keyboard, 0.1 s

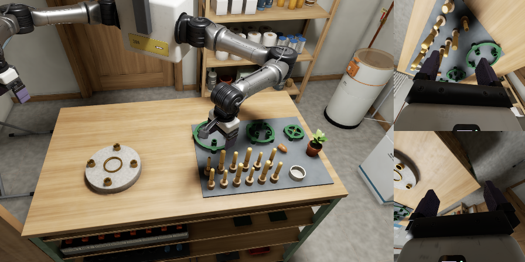R -638 601 727, 0 100 0, -92 0 40, 94. L 98 668 599, 0 100 0, -61 0 79, 76. Base. Camera 882, 2 73 68, 100 -2 0

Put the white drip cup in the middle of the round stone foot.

L> d24 f4 s2 e2
